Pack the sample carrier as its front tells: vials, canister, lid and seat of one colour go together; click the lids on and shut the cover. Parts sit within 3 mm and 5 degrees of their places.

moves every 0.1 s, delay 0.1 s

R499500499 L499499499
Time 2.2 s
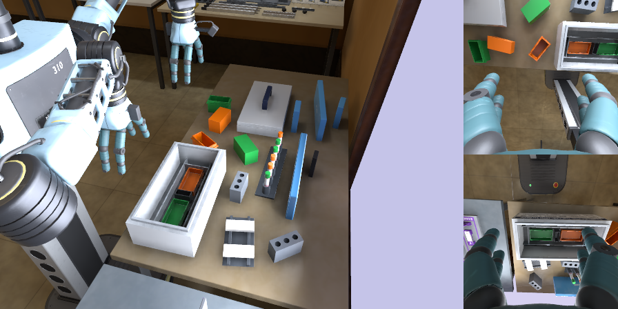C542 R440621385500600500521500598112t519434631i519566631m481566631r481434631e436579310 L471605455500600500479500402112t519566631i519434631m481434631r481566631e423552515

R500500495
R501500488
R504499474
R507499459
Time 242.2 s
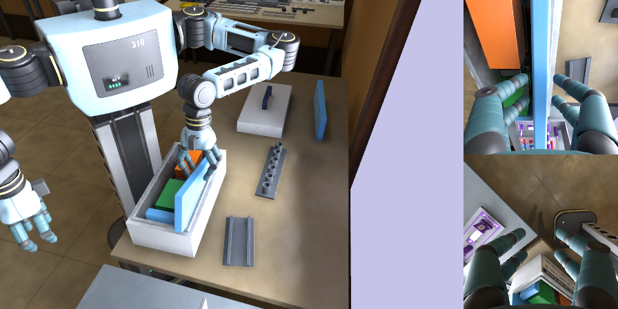C542 R403638340500600500444500583041t519471631i519529631m481529631r481471631e331587365 L480647392496598481597499476034t518525631i519475631m481475631r481525631e536593458

hold
L500500502
hold
hold
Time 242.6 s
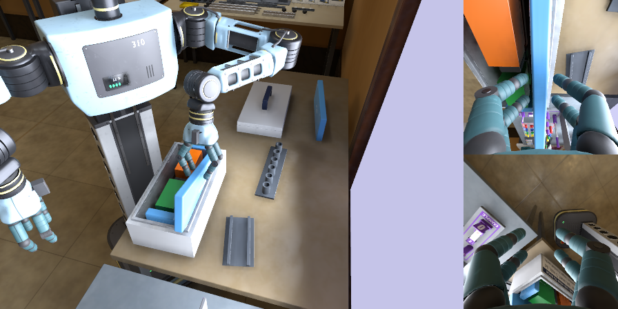C542 R403638340500600500444500583041t519471631i519529631m481529631r481471631e331587365 L481646393493595470597500476034t518525631i519475631m481475631r481525631e538594463

hold
L500499501
L500498501
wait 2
L500499502
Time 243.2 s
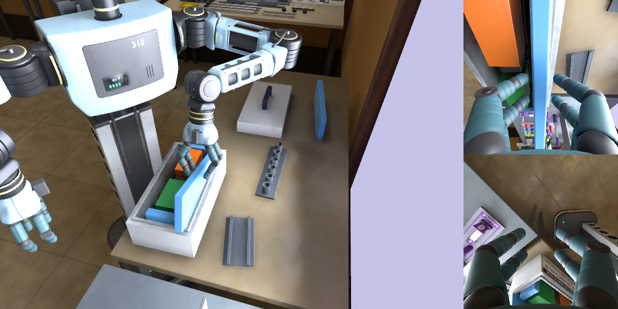C542 R403638340500600500444500583041t519471631i519529631m481529631r481471631e331587365 L481646393493595470597500476034t518525631i519475631m481475631r481525631e538594464

hold
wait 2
Lt500494500i500507500m500506500r500494500
Lt500488500i500513500m500512500r500488500
Lt500488500i500513500m500512500r500488500
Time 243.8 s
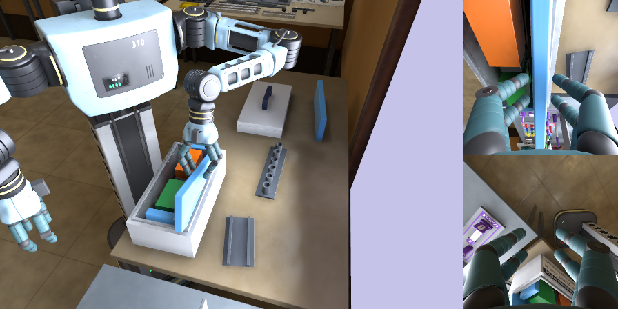C542 R403638340500600500444500583041t519471631i519529631m481529631r481471631e331587365 L481646393493595470597500476028t518522631i519477631m481477631r481523631e538594464

Lt500497499i500506498m500506498r500494498
Lt500489494i500520490m500519491r500482491
Lt500478488i500535478m500534480r500467480
Lt500472484i500542471m500540472r500460472
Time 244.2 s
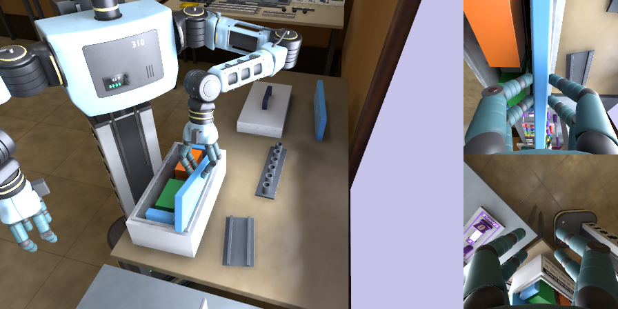C542 R403638340500600500444500583041t519471631i519529631m481529631r481471631e331587365 L480646393493595470597500476017t518516630i519484631m481483630r481516631e538594464

Li500541471
hold
hold
hold
L501498501
L501497500
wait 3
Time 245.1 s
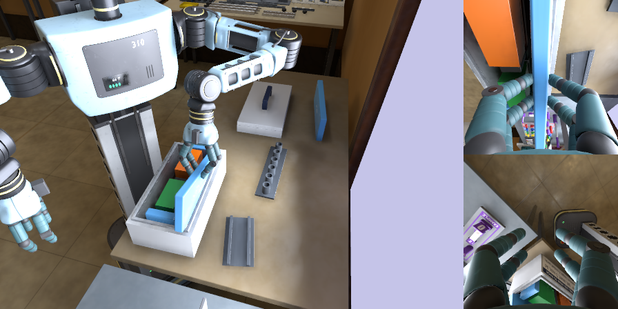C542 R403638340500600500444500583041t519471631i519529631m481529631r481471631e331587365 L481646393492595470597500476015t519515630i519484631m481484630r481515630e538594464

hold
L500494502501500500500
L501489503502500500500
L501484503505500499500
L500480503509500497500
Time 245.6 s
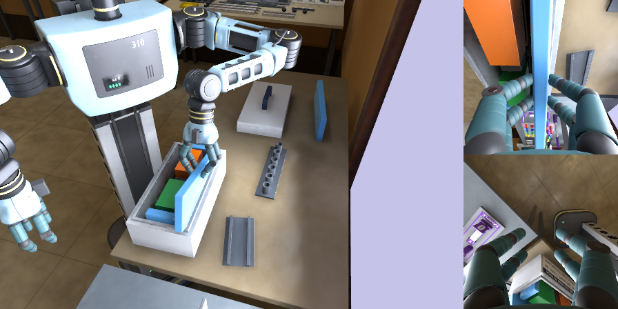C542 R403639340500600500444500583041t519471631i519529631m481529631r481471631e331587365 L481645393492595471597501476015t519515630i519484631m481484630r481515630e538594463

L499476503512500496500
L498475502514500496500
L498476501515500496500
L498479501514500496500
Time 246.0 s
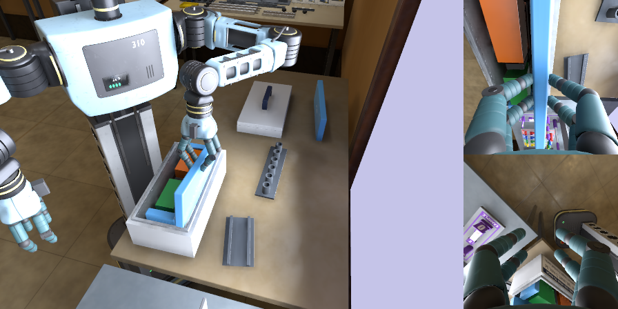C542 R403638340500600500444500583041t519471631i519529631m481529631r481471631e331587365 L481639393495598483597500476015t519515630i519484631m481484630r481515630e537590458

L498485501
hold
hold
hold
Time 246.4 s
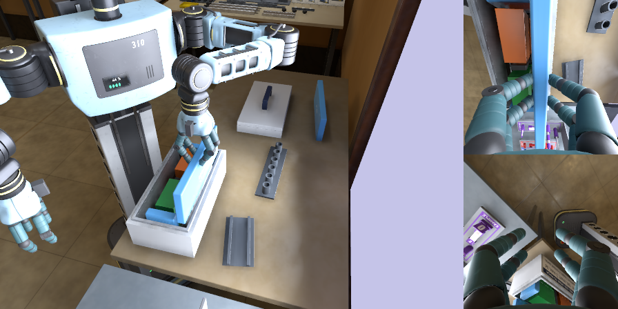C542 R403639339500600500444500583041t519471631i519529631m481529631r481471631e331587365 L480634393499600495597500476015t518515630i519484631m481484630r481515630e534586452

L501498501500500500500
L500498501
hold
L500498502
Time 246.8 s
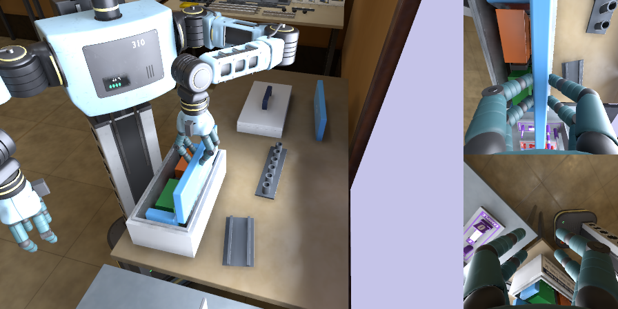C542 R403638340500600500444500583041t519471631i519529631m481529631r481471631e331587365 L480634393499600495597500476015t518515630i519484631m481484630r481515630e534586451

L500501503501500500500
L500505504502501500500
L500509502503501500500
L500512500503500500500
L501517498503500499500
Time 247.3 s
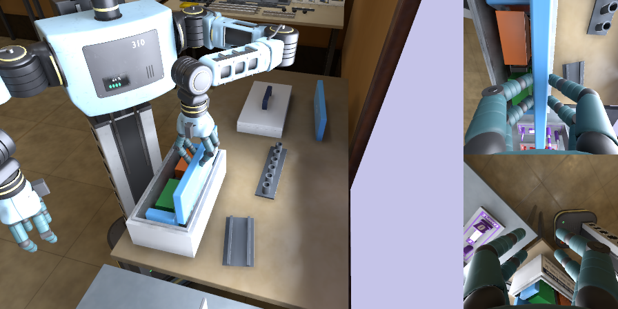C542 R403638340500600500444500583041t519471631i519529631m481529631r481471631e331587365 L480636394499600497597501475015t518515630i519484631m481484630r481515630e533587451

L501521498503500499500
L501517499
hold
hold
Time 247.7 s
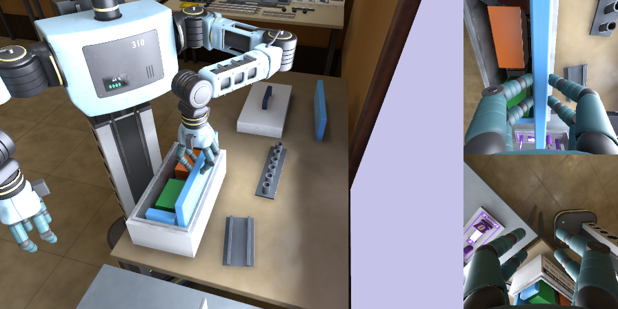C542 R403639339500600500444500583041t519471631i519529631m481529631r481471631e331587365 L480642393499600501597501475015t519515630i519484631m481484630r481515630e532590449

hold
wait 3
L500499502
hold
hold
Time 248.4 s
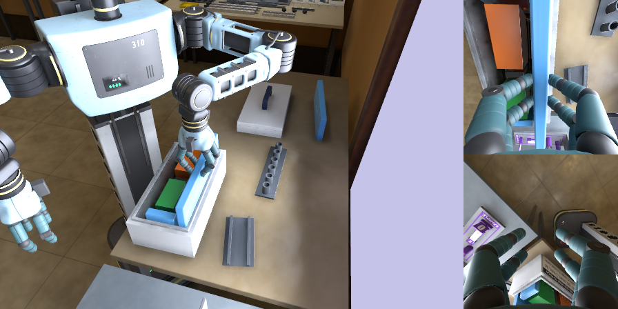C542 R403639340500600500444500583041t519471631i519529631m481529631r481471631e331587365 L480643393500600501597501476015t518515630i519484631m481484630r481515630e532590449

hold
hold
L500506501t500474486i500541470m500540472
L500514501
L500519501
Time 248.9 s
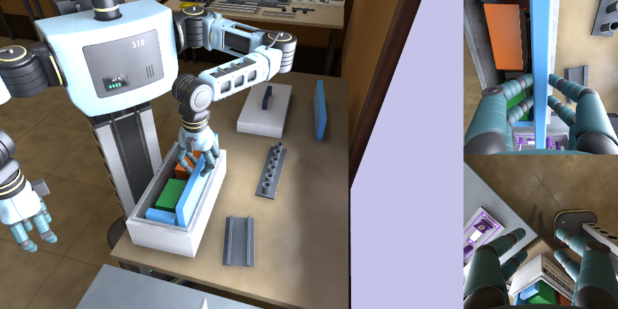C542 R403638340500600500444500583041t519471631i519529631m481529631r481471631e331587365 L480644393500600501597501476015t519515630i519484631m481484630r481515630e532590449

L500519501
L500518502
L499517502
L499511502
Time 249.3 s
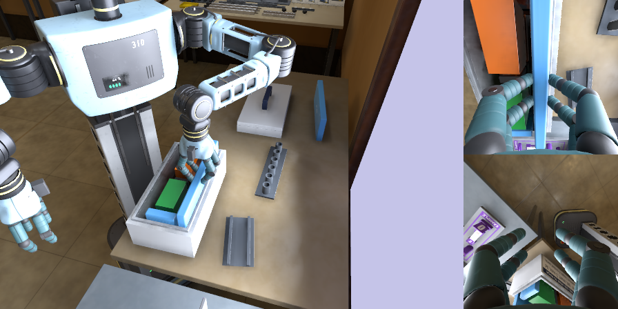C542 R403639340500600500444500583041t519471631i519529631m481529631r481471631e331587365 L480651393500600501597501476015t518515630i519484631m481484630r481515630e532593449

hold
hold
L500499502
hold
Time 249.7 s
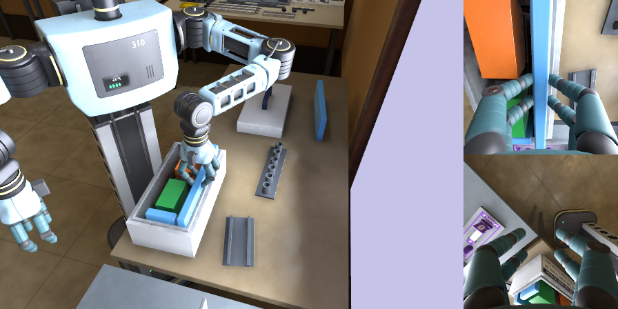C542 R403639340500600500444500583041t519471631i519529631m481529631r481471631e331587365 L480654393500600501597501475015t518515630i519484631m481484630r481515630e532595449

hold
L500499501t500480491i500533480m500532481r500468482
Lt500493497i500512495m500512495r500488495
Lt500501500i500499500m500499500r500501500
Lt500503500i500497500m500497500r500503500
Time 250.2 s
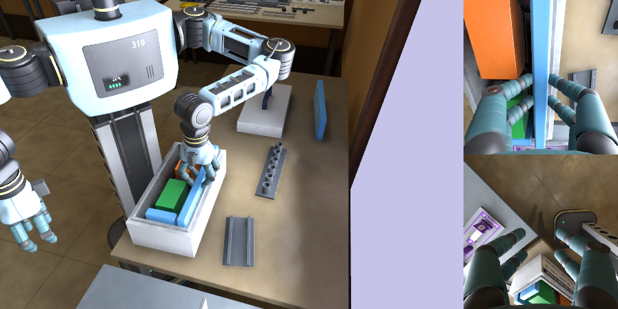C542 R403639340500600500444500583041t519471631i519529631m481529631r481471631e331587365 L480655393500600501597501475017t518516630i519483631m481483630r481516630e532595449

Lt500503500i500497500m500497500r500503500
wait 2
Lt500501500i500498500m500498500r500502500
Lt500502501i500498500r500502500
Lt500502501i500498500r500502500
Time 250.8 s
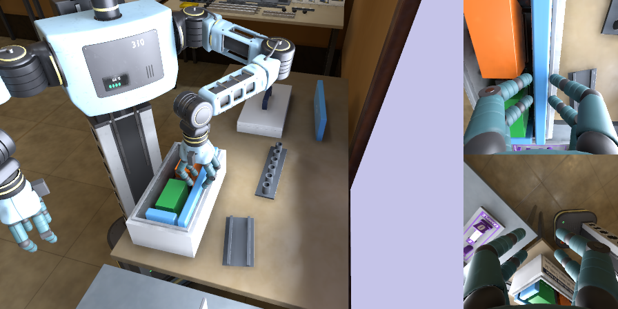C542 R403639340500600500444500583041t519471631i519529631m481529631r481471631e331587365 L480654393500600501597501475024t519520630i519480631m481480630r481520630e532595449

L500498502t500502501m500498500
L500492502i500499500r500501500
L501484503e502489501
L506471507
L513462514
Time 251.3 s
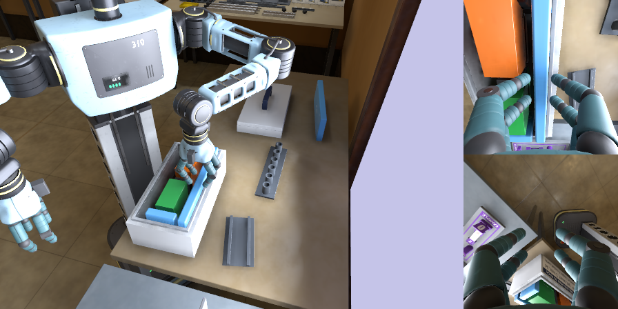C542 R403639340500600500444500583041t519471631i519529631m481529631r481471631e331587365 L480652393500600501597501475028t518522631i519478631m481478631r481522631e532594449

L525464526
L537473538500499500500
L546484547
L550492551
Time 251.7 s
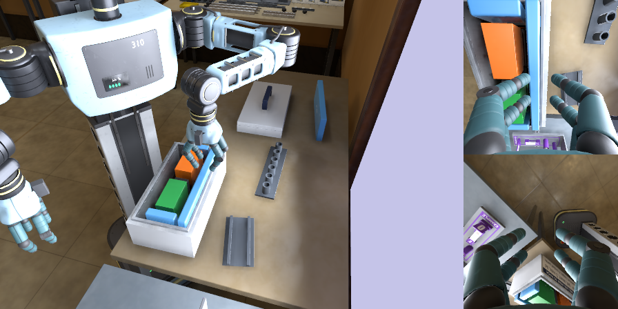C542 R403639339500600500444500583041t519471631i519529631m481529631r481471631e331587365 L487642399500600500597501476028t518522631i519478631m481477631r481522631e537589458

L551497553501499500500
L551500553
L551500553501498499500
L551500553
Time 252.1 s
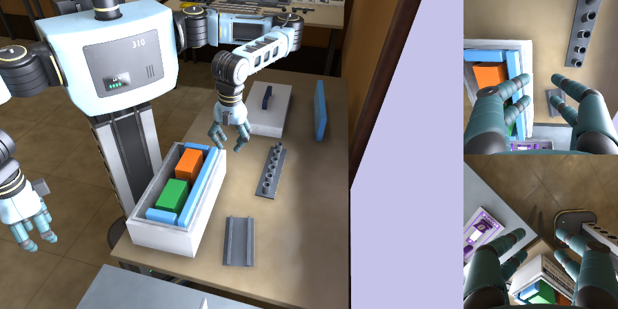C542 R403638340500600500444500583041t519471631i519529631m481529631r481471631e331587365 L503640415499600500597501477028t518522631i519478631m481477631r481522631e542588481

L551500554
L551501554501499500500
L552501554
L552500553501499499500
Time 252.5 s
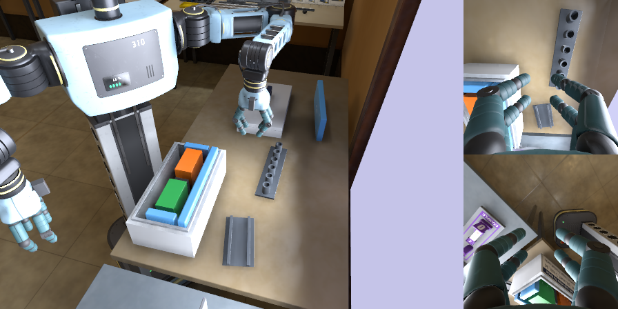C542 R403638340500600500444500583041t519471631i519529631m481529631r481471631e331587365 L519640431499600500598501478028t518522631i519478631m481477631r481522631e539588505

L552500553501499499500
L551500553501498499500
L552500554
L552500554e472498535
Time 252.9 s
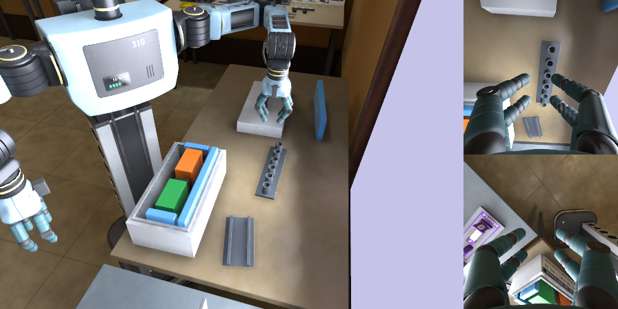C542 R403638340500600500444500583041t519471631i519529631m481529631r481471631e331587365 L536640447499600500598501480028t518522631i519478631m481477631r481522631e530586524

L552500554501499499500e476500528
L551501553501499499500
L551501553
L551501554501498499500
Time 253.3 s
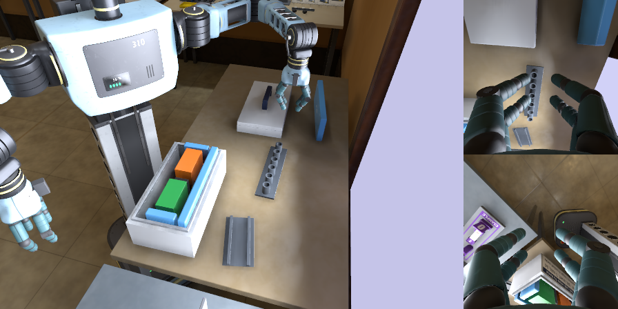C542 R403638340500600500444500583041t519471631i519529631m481529631r481471631e331587365 L552640464499600500598501481028t518522631i519478631m481477631r481522631e522585534

L552501554
L552501554
L552502553500499499500e500502501
L551503553e503504498
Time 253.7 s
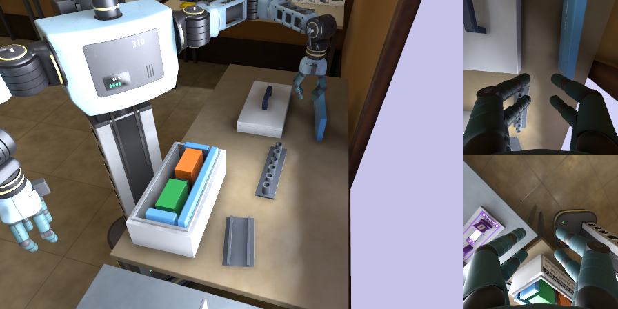C542 R403638340500600500444500583041t519471631i519529631m481529631r481471631e331587365 L569640480499600500598501482028t518522631i519478631m481477631r481522631e518585537

L551504553501499499500
L548506551
L540507542
L529508532
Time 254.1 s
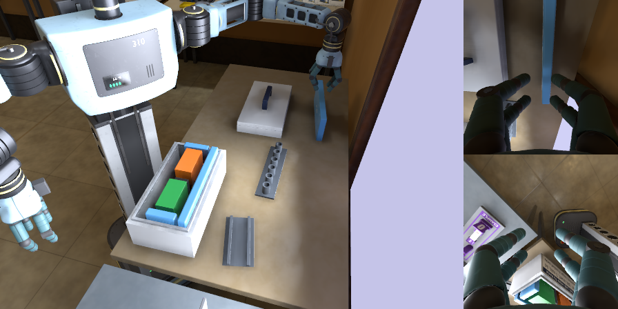C542 R403638340500600500444500583041t519471631i519529631m481529631r481471631e331587365 L585641496499600500599501483028t518522631i519478631m481477631r481522631e520586536

L517506520
hold
hold
hold
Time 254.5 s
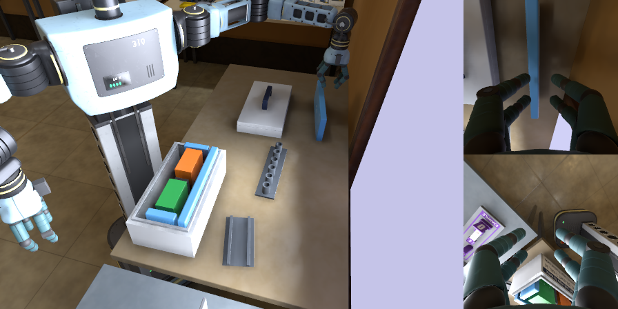C542 R403638340500600500444500583041t519471631i519529631m481529631r481471631e331587365 L593644504500600501599501483028t518522631i519478631m481477631r481522631e522585533

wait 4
L498499500
hold
L498499499
hold
hold
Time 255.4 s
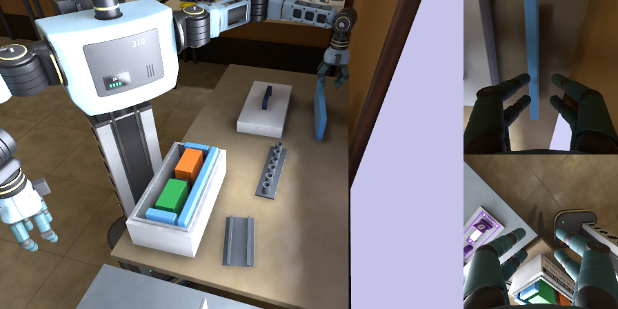C542 R403638340500600500444500583041t519471631i519529631m481529631r481471631e331587365 L593644505500600501599500483028t518522631i519478631m481477631r481522631e522585533

hold
hold
B498498500
B493493500
B490490499
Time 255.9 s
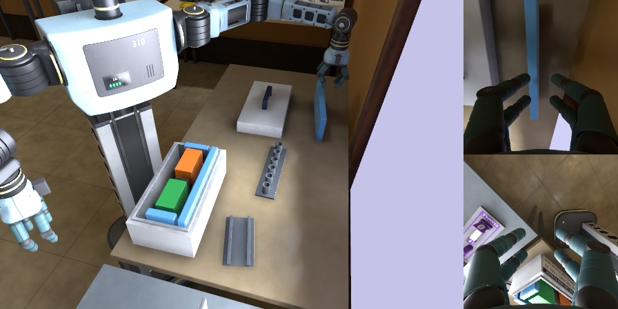C542 R403638340500600500444500583041t519471631i519529631m481529631r481471631e330587365 L593644504500600501599500483028t518522631i519478631m481477631r481522631e522585533

B493493499
hold
hold
hold
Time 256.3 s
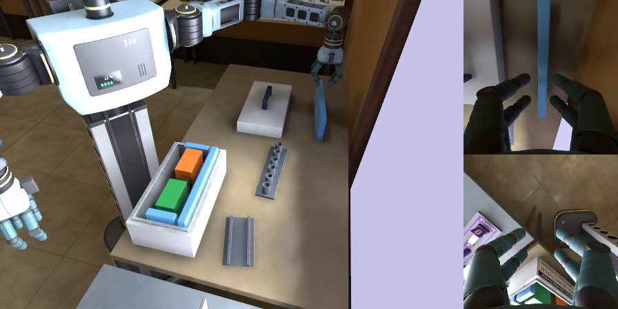C542 R397638341500600500445500583041t519471631i519529631m481529631r481471631e326587366 L587643505501600501599499483028t518522631i519478631m481477631r481522631e518585534

L501501501
hold
hold
hold
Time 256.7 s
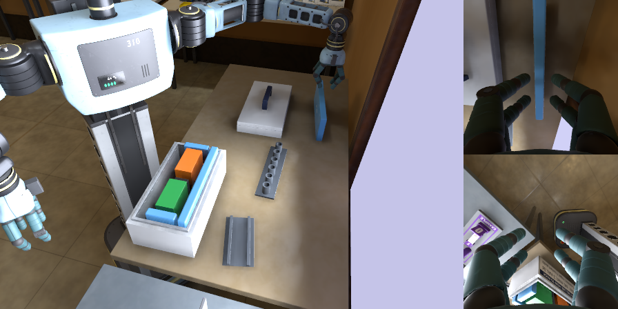C542 R399638340500600500445500583041t519471631i519529631m481529631r481471631e327587366 L589644505500600501599500483028t518522631i519478631m481477631r481522631e518585534

hold
hold
hold
hold
